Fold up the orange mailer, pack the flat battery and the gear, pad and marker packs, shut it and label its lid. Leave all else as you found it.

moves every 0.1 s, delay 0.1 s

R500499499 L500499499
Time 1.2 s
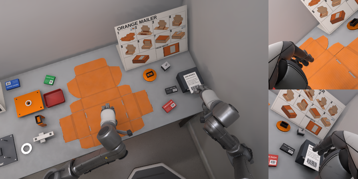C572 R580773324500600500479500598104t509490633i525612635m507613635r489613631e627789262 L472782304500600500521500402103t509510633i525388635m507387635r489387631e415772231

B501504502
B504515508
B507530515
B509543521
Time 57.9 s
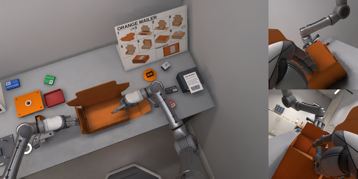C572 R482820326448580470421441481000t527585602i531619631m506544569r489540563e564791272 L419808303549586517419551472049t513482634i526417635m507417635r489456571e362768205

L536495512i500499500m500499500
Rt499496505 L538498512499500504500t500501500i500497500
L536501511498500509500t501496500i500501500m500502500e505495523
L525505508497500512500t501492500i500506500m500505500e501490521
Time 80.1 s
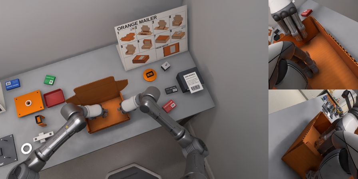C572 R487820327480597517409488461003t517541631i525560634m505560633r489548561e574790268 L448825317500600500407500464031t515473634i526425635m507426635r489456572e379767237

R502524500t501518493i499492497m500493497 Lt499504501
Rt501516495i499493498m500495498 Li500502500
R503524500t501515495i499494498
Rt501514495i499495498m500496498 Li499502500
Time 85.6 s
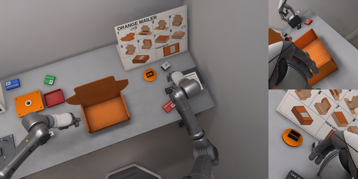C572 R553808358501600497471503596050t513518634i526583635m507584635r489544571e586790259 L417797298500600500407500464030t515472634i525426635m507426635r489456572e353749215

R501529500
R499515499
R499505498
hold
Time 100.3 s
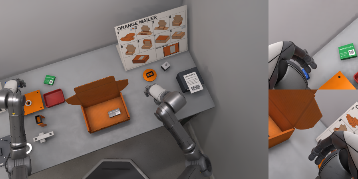C572 R523791334500600500436500577048t513518634i526582635m507583635r489543572e575784249 L345798345501600496524496403060t512488634i525411635m507411635r489456572e361790248

L455499534502493501500t500501500i500498500m500498500
L455502533501494501500t500501500
L458507531501494501500t500501500
L470524522501495501500
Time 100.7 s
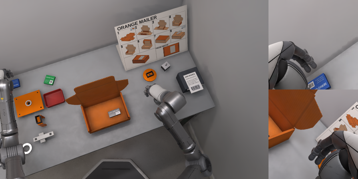C572 R523791334500600500436500577048t513518634i526582635m507583635r489543572e575784249 L324799361502600496534496406064t512489634i525409635m507409635r489456572e355777263

L484539512
L494539504502499502500
L498529501
L501516499
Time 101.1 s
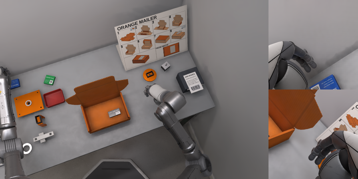C572 R523791334500600500436500577048t513518634i526582635m507583635r489543572e575784249 L317812366502600497538496407064t512489634i525409635m507409635r489456572e356777265

hold
hold
hold
L496511497500497500500
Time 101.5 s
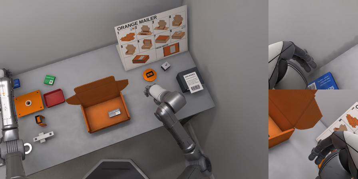C572 R523791334500600500436500577048t513518634i526582635m507583635r489543572e575784249 L317816366501600498538498407064t512489634i525409635m507409635r489456572e357779264

L492523495500495500500
L493524495500496500500
L497517497
L501508499
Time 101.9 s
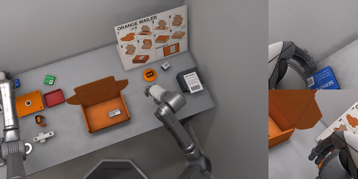C572 R523791334500600500436500577048t513518634i526582635m507583635r489543572e575784249 L314824365501600497542497409064t512489634i525409635m507409635r489456572e358780263

hold
L501499499
Lt500499500i500502500m500502500
Lt501496500i500505500m500505500
Lt501492500i500509500m500509500
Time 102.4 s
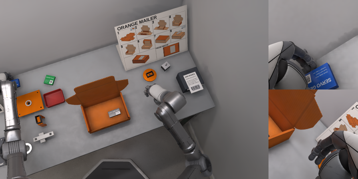C572 R523791334500600500436500577048t513518634i526582635m507583635r489543572e575784249 L315826365501600498542497409064t512489634i525409635m507409635r489456572e359780263

Lt502490500i500505500m500505500
Lt501496500i500505500m500505500
Lt500501500i500501500m500501500
Lt501487498i500507499m500508498r500500498
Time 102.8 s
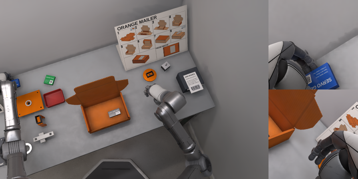C572 R523791334500600500436500577048t513518634i526582635m507583635r489543572e575784249 L314826365501600498542498409050t513482634i525416635m507415635r489456572e359780263

Lt502471493i499514498m499514496r500500497
Lt504461488i498519496m499519494r500500497
Lt503464489i498518496m499518495r500500497
Lt503466490i498519496m499520495r500500497
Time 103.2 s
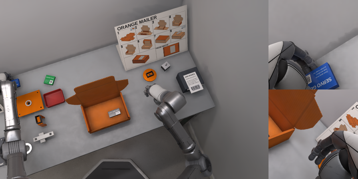C572 R523791334500600500436500577048t513518634i526582635m507583635r489543572e575784249 L314826365501600498542497409046t514480634i526418635m507417635r489456569e359780263

Lt502470492i499517497m500518496r500500497
Lt501474494i499514498m500515497r500500497
L501495499t501481496i499510498m500511497r500499497
L501476499t500487498i499507499m499508498r500499497
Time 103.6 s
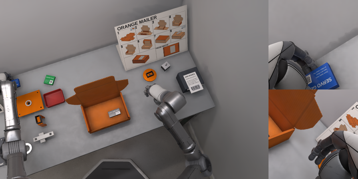C572 R523791334500600500436500577048t513518634i526582635m507583635r489543572e575784249 L314826365501600498542498409046t514480634i526419635m507417635r489456565e359780263

L500455499t500491498i499505499m499506498r500499497
L501443499t500492499m500505499r500499497
L505444496t500488498i500506499m500507498r500499498
L518456486t501480497i500509499m500510498r500499499
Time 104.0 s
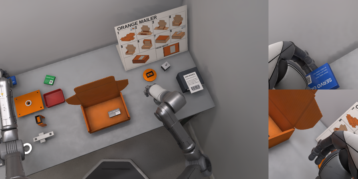C572 R523791334500600500436500577048t513518634i526582635m507583635r489543572e575784249 L315811365501600498543498410048t513482634i525419635m507417635r489455561e356778264

L531471476t502473494i499512498m500513497
L540485470t502473494r500499500
L544494467t501474495
L547499466499501499500t501476495
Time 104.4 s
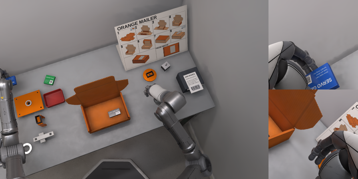C572 R523791334500600500436500577048t513518634i526582635m507583635r489543572e575784249 L328797356500600499543499410046t513481634i526419635m507418635r489454560e360785256

L547499466t501478496i499511498m499512497
L546499466t501480496i499509498m499511497
L546500466499501500500t500482497m499510498
L546500466t500483497i499508499m500509498
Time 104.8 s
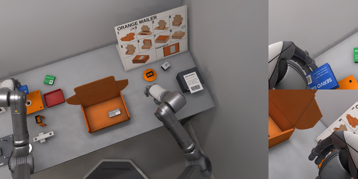C572 R523791334500600500436500577048t513518634i526582635m507583635r489543572e575784249 L345797344500600499542499409046t513481634i526419635m507418635r489453561e366792248

L546500466498501499500t500484497
L546500466t500483497
L546500466499501499500t500483497
L546500465t500483498
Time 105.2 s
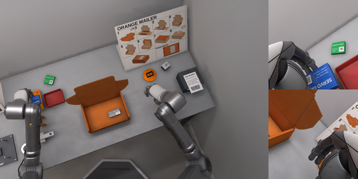C572 R523791334500600500436500577048t513518634i526582635m507583635r489543572e575784249 L364797330500600499541499409047t513482634i525419635m507418635r489453561e376799238

L546500465t500483498
L546500466499501499500t500483497e515506480
L546500466t500483497e506504480
L545500467498501500500t500484497i499507499m499508498e511504482
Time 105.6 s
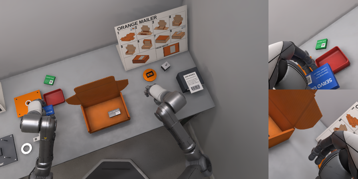C572 R523791334500600500436500577048t513518634i526582635m507583635r489543572e575784249 L383797316501600499541499409047t513482634i525419635m507418635r489453561e385803228

L547500469t500484497e522505486
L551500480499502499500t500485498e528505495
L554501491t500483497m500509498e531504505
L555501503499502499500t500482497i500508499
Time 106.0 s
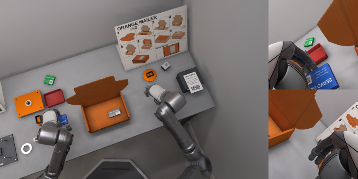C572 R523791334500600500436500577048t513518634i526582635m507583635r489543572e575784249 L403797305500600499539499408047t513482634i525419636m507418635r489453561e393805222

L554502510499502499500t500482497
L554501514499502499500t500482497
L553501514500502499500t500483497
L553502513500503499500t500484498e520495524
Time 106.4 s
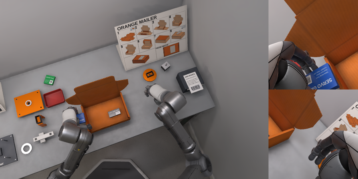C572 R523791334500600500436500577048t513518634i526582635m507583635r489543572e575784249 L426798308500600498537498407047t513482634i526419636m507418635r489453561e407805229

L551506512t500484498e510494525
L538521510500502500500t500484498i499507499e503498509
L524538506t500484497m500508498e499502490
L511550502t500485498i499506499m500507498e490505479
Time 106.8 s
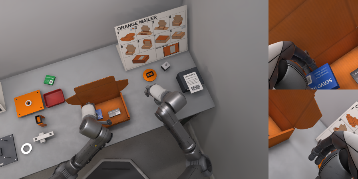C572 R524791334500600500436500577048t513518634i526582635m507583635r489543572e575784249 L447802314500600497534498406047t513482634i526420636m507418635r489453561e413803236

L503551499t500486498e486505477
L498537498t500486498e488504484
L497519499t500486498
L498510499t500486498
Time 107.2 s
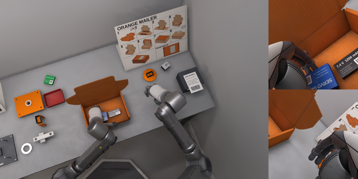C572 R523791334500600500436500577048t513518634i526582635m507583635r489543572e575784249 L450821315500600497534497406047t513482634i526419636m507418635r489453561e410805229

L499507499t500485498
L499504499t500485498
L498501499t500485498
Lt500485498
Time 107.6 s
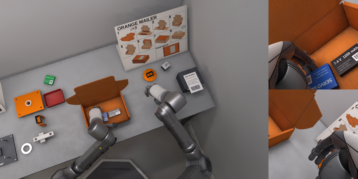C572 R523791334500600500436500577048t513518634i526582635m507583635r489543572e575784249 L450825315500600497534497406047t513482634i526419636m507418635r489453561e409805228

Lt500485498
Lt500485498
Lt500485498
Lt500485498
L498500499t500485498
Lt500485498
Lt500485498
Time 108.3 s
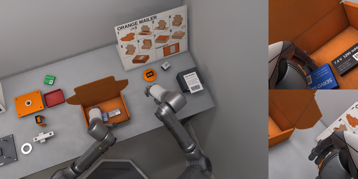C572 R523791334500600500436500577048t513518634i526582635m507583635r489543572e575784249 L450825315500600497534498406047t513482634i526419636m507418635r489453561e408806227

Lt500485498
Lt500485497m499508498
Lt500492499i500503499m500504499
Lt500500501i500500501m501500500
Lt500501500i500499500m500499500
Lm500499500
Lt500500499i500498500m500499500
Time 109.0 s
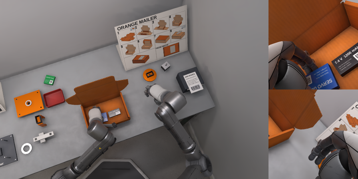C572 R523791334500600500436500577048t513518634i526582635m507583635r489543572e575784249 L450825315500600498534498406051t513484634i526419636m508416635r489453561e408806227

Lt500501500i500498500m500499500
Lt499504500i500493500m500494500
Lt499507500i500488500m500492500r500502505
Lt499504500i500488500m499493500r500503507
Li500491499r500503507
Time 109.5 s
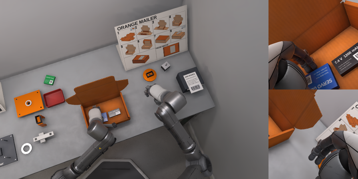C572 R523791334500600500436500577048t513518634i526582635m507583635r489543572e575784249 L450825315500600498534498406062t512489634i526410636m508410635r489455563e408806227

Lt500499500m499498500r500501506
Li500501500
R508501499t500498500i500503500m500502500 L499487499i500504501
R525505499 L499466499i500505501r500500501
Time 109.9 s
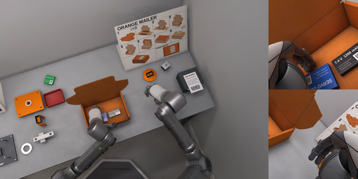C572 R524791334500600500436500577048t513518634i526582635m507583635r489543572e575784249 L450825315500600497534497406066t512489634i526405635m507408635r489456570e408806227

R539509498499500499500t499497500i500504500m500504500 L499450499i500503500m500501500e513495521
R544510498t499497500i500503500 L498444499e511493529
R541514499499500499500m500503500 L487451496500503500500e497494528
R535521499t499497500i500503500m500503500 L470465492500506500500e481498515
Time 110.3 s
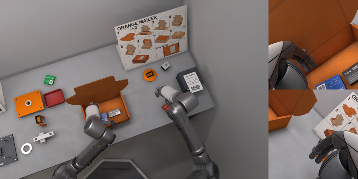C572 R542797334501600499436502577056t513515634i526587635m507587635r489543572e583781242 L448802314501600498532498405064t512489634i526409635m506409635r489457571e411803237

R524530498 L454480488500508500500t500501500i500499500e467502499
R512537498 L447491486500510500500e459502487
R503537499t500499500 L446497485499511500500m500499500e455501480
R500529499 L446499486499510500500e453498477
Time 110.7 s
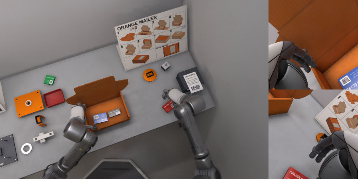C572 R549809334501600498436502577060t512513634i526589635m507589635r489543572e584782237 L430797310501600498521498402064t512489634i526409635m506409635r489457571e400804235

R500517499 L446500487500510501500t500501500i500499500e453496474
R499507499 L447500488500510501500e462496471
L448499496500509500500e480498477
L451499512500508500500e482496493
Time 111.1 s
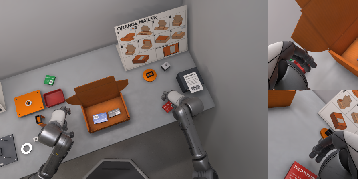C572 R549816334501600498436502577061t512513634i526589635m507589635r489543572e582785234 L408798305500600497506497400066t512490634i526408635m506408635r489457571e381803223

L457500527500507500500e476492512
R500499500 L463499538501506501500e474489524
L466499543501505501500t500501500i500499500m500499500
L468499545501505500500
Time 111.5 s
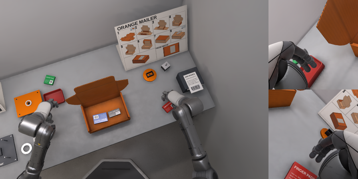C572 R549816334502600498436502577061t512513634i526589635m507589635r489543572e582785234 L391798317500600497495497400066t512490634i526408635m506408635r489457571e372800226

L469499544501504500500
L469499544501504500500
L471499546501504500500
L476499549501504500500
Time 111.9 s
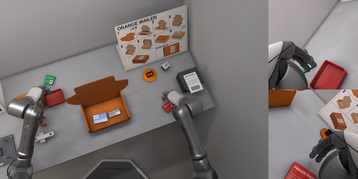C572 R549816334502600498436502577061t512513634i526589635m507589635r489543572e582785234 L376798338500600496487496401068t512491634i526407635m506407635r489457571e362792242

L484499551501504501500
L491499553502503501500
L495501554502502500500
L497505553501502500500
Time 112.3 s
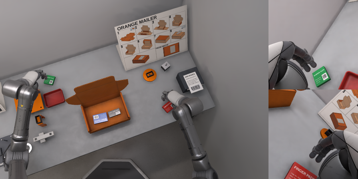C572 R549816334502600498436502577061t512513634i526589635m507589635r489543572e582785234 L371798358500600497482497402068t512491634i526407635m506407635r489457571e360786255

L498517543501502501500
L500535527
L500542511
L501535502
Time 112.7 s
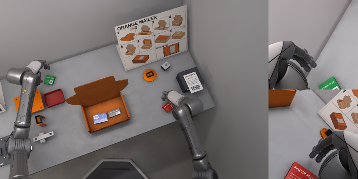C572 R549816334502600498436502577061t512513634i526589635m507589635r489543572e582785234 L370810374500600496480497402068t512491634i526407635m506407635r489457571e364781267

L501522499
L501510499
L501503499
hold
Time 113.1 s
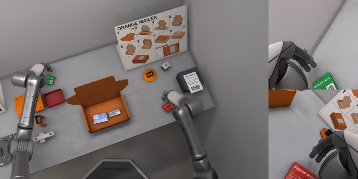C572 R549816334502600498436502577061t512513634i526589635m507589635r489543572e582785234 L370816374500600497480497402068t512491634i526407635m506407635r489457571e365782266

hold
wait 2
R499499499 L501499499
hold
hold
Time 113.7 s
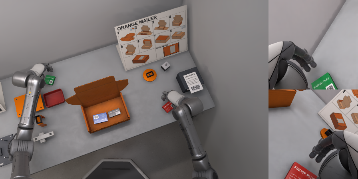C572 R549816334502600498436502577061t512513634i526589635m507589635r489543572e582785234 L370816374499600497480497402068t512491634i526407635m506407635r489457571e365782265

hold
R501512499499501500500
R503525498
R502525498
R501517499
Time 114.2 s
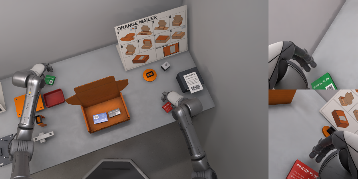C572 R549821334501600497437503577061t512513634i526589635m507589635r489543572e581786233 L370816374499600497480497402068t512491634i526407635m506407635r489457571e365782265

R500508499
hold
hold
Rt500502500i500498500m500499500
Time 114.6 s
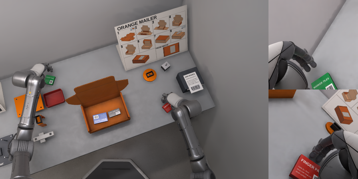C572 R550826334502600498437503577061t512513634i526589635m507589635r489543572e580787232 L370816374499600497480497402068t512491634i526407635m506407635r489457571e365782265

Rt501505500i500494500m500495500
Rt501509500i500491500m500492500
Rt501505500i499495500m500490500
Rt501504500i499495500m500496500
Rt500499500i500499500m500501500
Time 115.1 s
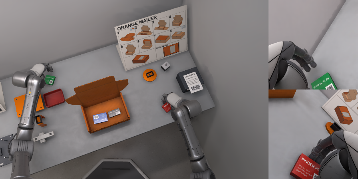C572 R549826334501600498437503577047t513519634i526583635m507581635r489543572e580787232 L370816374499600497480497402068t512491634i526407635m506407635r489457571e365782265

Rt501514498i499493499m500495499r500501498
Rt502529493i499487498m500487497r500500497
Rt504539488i498481496m499481494r500500497
Rt503536488r500500497
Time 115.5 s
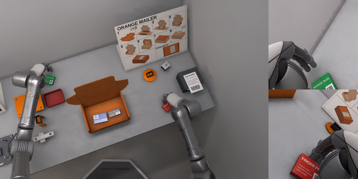C572 R550826334501600498437503577043t514522634i526581635m507581635r489543569e580787232 L370816374499600497480497402068t512491634i526407635m506407635r489457571e365782265

Rt503536488i498480495m499480493r500500497
Rt503533490i499481496m500481494r500500497
Rt502529492i499483497m500483495r500500497
R500496499t501523495i499487498m500487497r500501497
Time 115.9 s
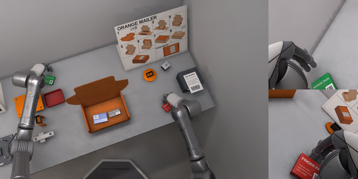C572 R550826334501600498437503577042t514522634i526580635m507581635r489543566e580787232 L370816374499600497480497402068t512491634i526407635m506407635r489457571e365782265

R500476499t500519496i499490499m500490498r500501497
R500454500t500515497i499492499m500492498r500501497e509490511
R498443499t500512498i499494499m499493498e511487516
R493444498t500510498i499495499m499494498r500501498e510488518
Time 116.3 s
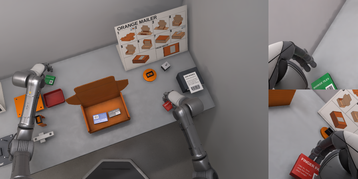C572 R550813334502600498437503578043t514521634i526580636m507580635r489545562e582785234 L370816374499600497480497402068t512491634i526407635m506407635r489457571e365782265

R477457497500503500500t500512498m499493498r500502499
R459473495500505500500t500516497i499493499m500492498
R447487493499506500500t501521495i499490498m500490497
R443495492499507500500t501523495i499489498m500489497
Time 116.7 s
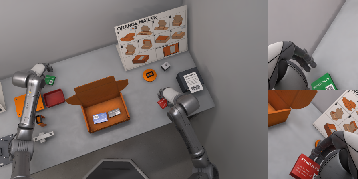C572 R538798332502600498441503580044t514521634i525580635m507580635r489547561e582783240 L370816374499600497480497402068t512491634i526407635m506407635r489457571e365783265

R443499492500507500500t501524495m500488497e464519513
R443500492500507501500t501523495e460519513
R443500491500506501500t501523495e459516513
R443500492500506500500t501522495
